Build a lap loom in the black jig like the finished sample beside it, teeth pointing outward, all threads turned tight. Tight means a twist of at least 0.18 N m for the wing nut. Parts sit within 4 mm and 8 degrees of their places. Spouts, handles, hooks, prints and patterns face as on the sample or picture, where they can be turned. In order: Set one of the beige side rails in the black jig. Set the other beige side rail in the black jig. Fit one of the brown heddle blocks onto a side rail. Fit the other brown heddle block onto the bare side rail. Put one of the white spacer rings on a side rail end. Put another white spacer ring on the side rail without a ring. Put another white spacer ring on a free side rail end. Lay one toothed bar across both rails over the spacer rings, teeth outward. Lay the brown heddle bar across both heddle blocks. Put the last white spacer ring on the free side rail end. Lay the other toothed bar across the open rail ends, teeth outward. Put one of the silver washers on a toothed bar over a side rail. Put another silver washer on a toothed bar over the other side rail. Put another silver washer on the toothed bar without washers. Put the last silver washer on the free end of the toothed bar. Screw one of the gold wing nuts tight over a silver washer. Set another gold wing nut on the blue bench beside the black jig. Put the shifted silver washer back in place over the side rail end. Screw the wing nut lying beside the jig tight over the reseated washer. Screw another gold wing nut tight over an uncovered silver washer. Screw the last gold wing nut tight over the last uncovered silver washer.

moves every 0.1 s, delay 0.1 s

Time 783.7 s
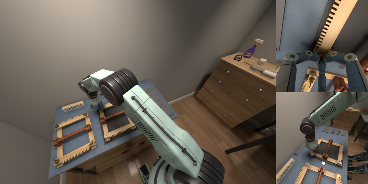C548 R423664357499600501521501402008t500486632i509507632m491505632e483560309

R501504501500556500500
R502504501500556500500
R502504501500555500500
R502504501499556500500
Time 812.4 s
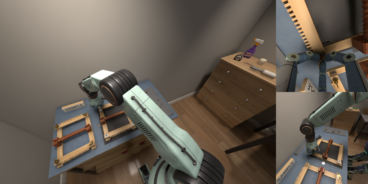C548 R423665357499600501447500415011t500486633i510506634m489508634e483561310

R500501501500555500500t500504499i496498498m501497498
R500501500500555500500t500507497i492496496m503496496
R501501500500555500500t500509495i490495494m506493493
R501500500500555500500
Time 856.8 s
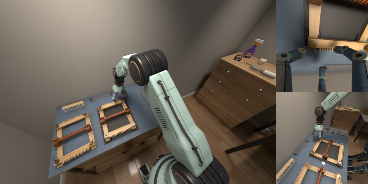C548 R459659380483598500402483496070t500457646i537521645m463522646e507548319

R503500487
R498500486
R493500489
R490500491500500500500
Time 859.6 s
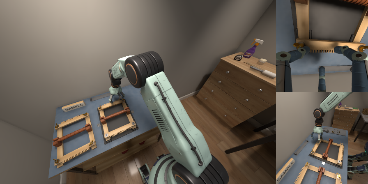C548 R453660378483598500402483497070t500458645i537521645m463522646e504550319

R514500505t500499500
R515501499t500496501
R514501494t500494501
R511501489t500492501
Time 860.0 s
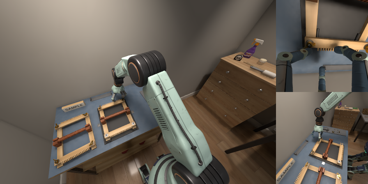C548 R457660380482598500402482496066t500464644i537521645m463522646e507549320

R505501485t500491501
R499500485t500493501
R494501487t500496501
R490501491
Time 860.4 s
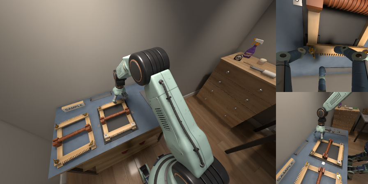C548 R459660375482598501402482496072t500455645i537521645m463522646e507545317

R487500496t500501500
R486500501t500503500
R487500507t500504500
R491501511t500506499
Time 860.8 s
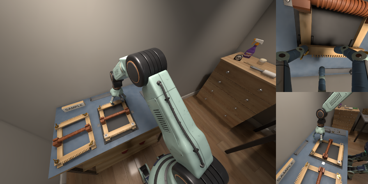C548 R454660373482598500402483496074t500451646i537521645m463522646e505546317

R496500516t500507499
R501500517t500507499
R507501518
R512501512
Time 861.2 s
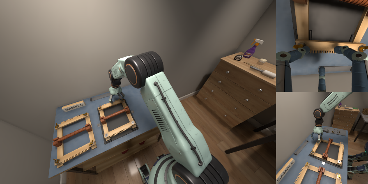C548 R453660378483598500402483497070t500458645i537521645m463522646e504550319

R514501505
R515501499t500495501
R515501494t500492501
R512501490t500490502
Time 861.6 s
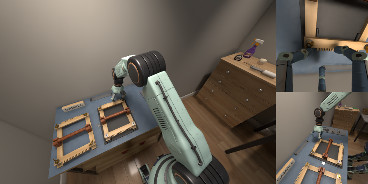C548 R457660380482598500402482496065t500466644i537521645m463522646e507549320

R507501485t500486502
R503502480t500483503
R498502478t500481503
R491502487t500489501
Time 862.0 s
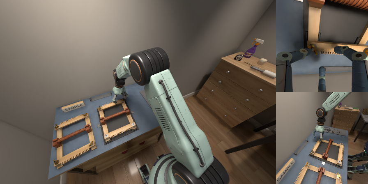C548 R459660376482598501402482495069t500459645i537521645m463522646e507545317

R487501497
R486501501t500503500
R490500502t500507500
R496499501t500509500
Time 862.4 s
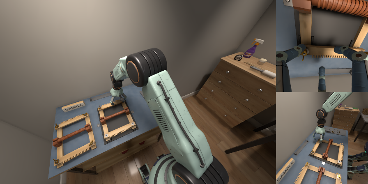C548 R455661373483598500402483496078t500445646i537521645m463522646e505546316

R500494500t500511500
R503489499t500512499
R506489500500500498500t500512499
R510493503501500496500t500510499
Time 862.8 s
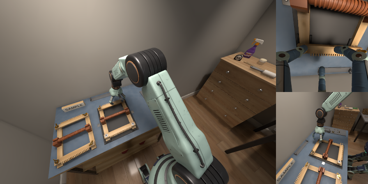C548 R454658373482598500402482496074t500452646i537521645m463522646e505545316

R519498508501500492500t500505499
R525502510500500489500t500499500
R522503509500500490500t500496500
R516502507500500493500
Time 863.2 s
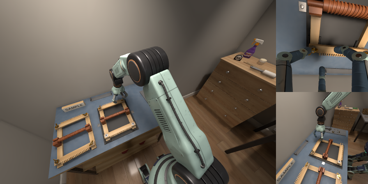C548 R462657375493600501400493496068t500461645i537521645m463522646e506545316

R509500504501500496500
hold
R500500500
hold
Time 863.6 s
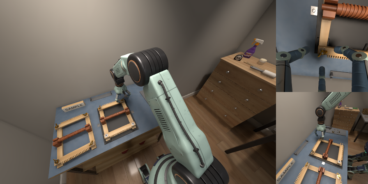C548 R467658377499600501400500497070t500457645i537521645m463522646e506546317

hold
hold
R500503500499493500500t500505494i495497494m504497494
R500506500499487500500
R500508500500485500500t500505494i496498494m504498494
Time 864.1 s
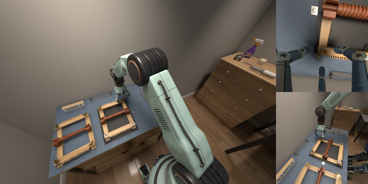C548 R466658377500600501400500492067t500458644i536521644m464521645e506546317

R500508499500484500500t500504495i497498494m504498494
R499507499500485500500i496498494m504498494
R499507500500485500500i496498494m504498494
R500507500500485500500t500501498i496498497m504498497
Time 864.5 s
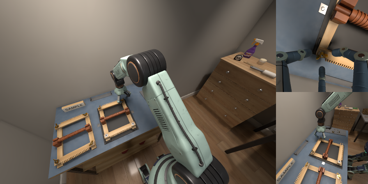C548 R466661377500600501405500470053t500465637i530517636m470517636e506548318

R500508500500485500500t500502498i496498499m504498499
R500508500500485500500t500503497i496498500m504498500
R500507500500485500500t500504498i496497500m505497500
R500504500501491500500t500504499i496497500m505497500
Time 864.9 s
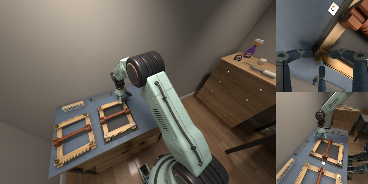C548 R466665377500600501414500449045t500467634i525515633m474515633e505550319

Rt500504500i496497500m505497500
R500499500500500500500i495498500m505497500
Rt500505500i495498500m505497500
R500500500t500506500i495498500m505497500
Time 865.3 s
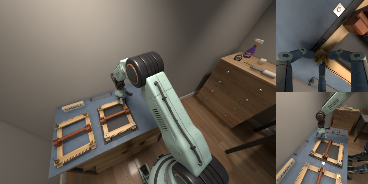C548 R466666377500600501418500442034t500472633i521512633m480512633e505550319

Ri496497500m505497500
R500500500500501500500t500505500i496497500m505497500
Rt500504500i496497500m505497500
Rt500505499i495497499m505497499
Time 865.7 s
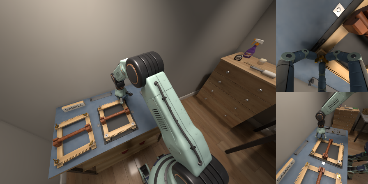C548 R466666377500600501418500443022t500478633i515509633m486508633e505550319

Rt500505499i495497499m501499499
R500500500500501500500t500505500i495498500
Rt500505500i500501500
R500500500500501500500t500505500
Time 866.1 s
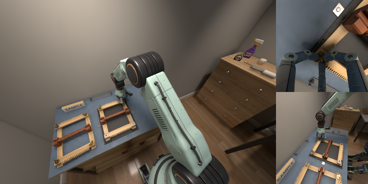C548 R466666377500600501418500443013t500483633i511506633m488507633e505550319

R499500500500503500500t500505500
R499500500500506500500t500505500
R499500500500511500500t500506499
R499501500500520500500t500504497i495497497m505497497
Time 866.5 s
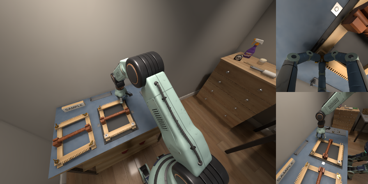C548 R466666377500600501415500448012t500487634i512507633m487508633e505550319

R499501500500530500500t500509492i487492490m513492490
R499501500500541500500t500513489i481490485m518489485
R499500500500549500500t500511491i485495489m515490487
R500500500500551500500i484495489m515490487
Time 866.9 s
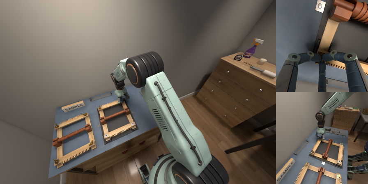C548 R466666377500600501401500488008t500489633i511504631m489507632e505550319

R500500500500552500500t500512491i483495488m516490487
R500500500500552500500t500512490i483495487m517489486
R500500500500551500500
R500500500501545500500t500513489i481495486m518488484
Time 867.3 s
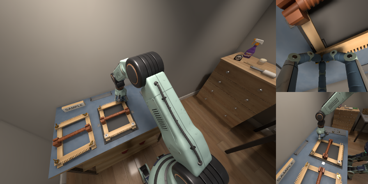C548 R466666377500600501420499560008t500489633i511504631m489507632e505550319

R500500500501539500500t500511491i483496489m515489487
R500500500500536501500i483497489
R500500500500535501500
R500500500500536500500
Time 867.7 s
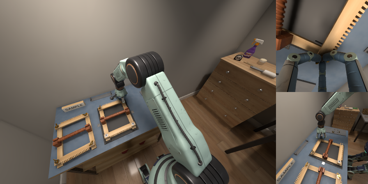C548 R466666377500600501469499595008t500489633i511504632m489508632e505550319

R500500500500535500500i482497488m515488486
R500500500500535500500t500513490i480496486m517486484
R501500500500536500500t500514489i478495483m519485481
R501500500500536500500t500515488i476495482m519484480
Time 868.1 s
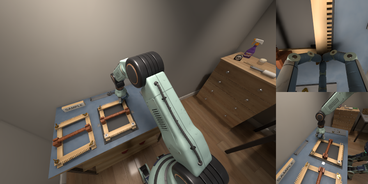C548 R466666377500600501522499598008t500490632i512503632m490509632e505550319

R501500500500536501500
R501500500500535501500i476496482
R501500500500536500500
R501500500500536500500
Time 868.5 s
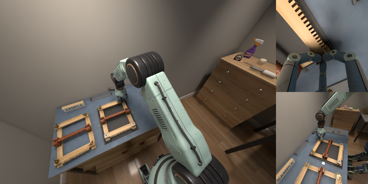C548 R466666377500600501568499574008t500490632i512503632m490509632e505550319

R501500500500536500500i475497481m518483480
R501500500500536501500
R501500500500534501500i474500481m518481479
R501500500500524500500
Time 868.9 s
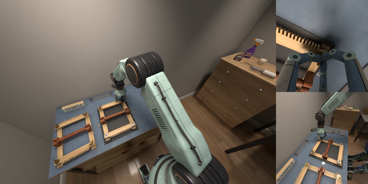C548 R466666377500600501595500530008t500491632i513500631m490511633e505550319

R501500499500512500500
Rt500513489i473503482m517479479
hold
hold
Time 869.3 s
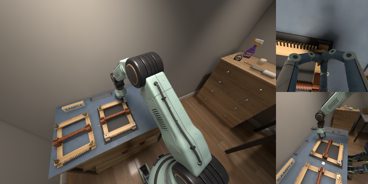C548 R466666377500600501600500509008t500491632i513500631m491511633e505550319

Rt500507495i485499491m511489490
Rt500501500i499500500m501500500
Rt500498500i502501500m498501500
Rt500495500i504503500m496502500
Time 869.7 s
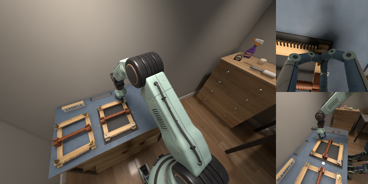C548 R466666377500600501600500508009t500491632i513498631m491511633e505550319

Rt500487501i509508500m489504500
R501500500t500483501i513515501m487504500
Rt500487501i514516501m490502500
Ri511515501m494500500
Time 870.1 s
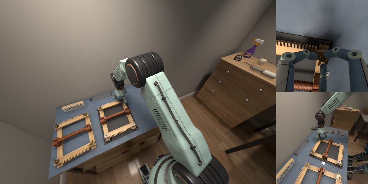C548 R466666377500600501600500508032t500476633i524506631m480514632e505550319

Rt500498500i502508501
R500500500i496501501
Ri494498501
hold
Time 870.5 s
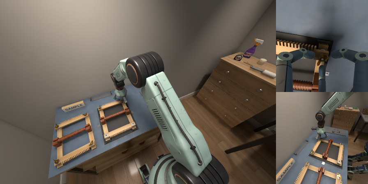C548 R466666377500600501600500508042t500472633i527516633m477514633e505550319

hold
Ri499499500
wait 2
R500500500500493500500
R500500500500484500500
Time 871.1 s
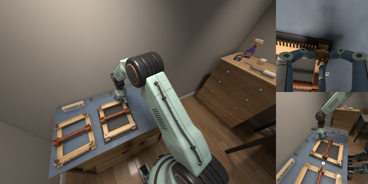C548 R466666377500600501600500509039t500472633i524514633m477514633e505550319

R500500500500472500500
R500500500500463500500
R500500500500459500500
R500500500500462500500
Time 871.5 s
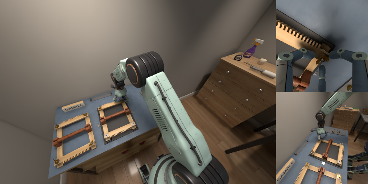C548 R466666377500600501586500551039t500472633i524514633m477514633e505550319

R500500500500475500500
hold
hold
hold
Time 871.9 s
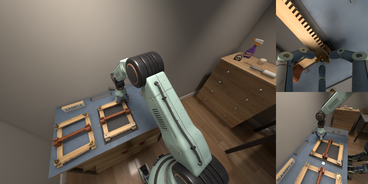C548 R466666377500600501567499574039t500472633i524514633m477514633e505550319

R500500500500502500500t500505500i496497500m504497500
R500500500500503500500
R500500500500503500500i496497500m504497500
R500500501500503500500t500503500i495498500m504497500
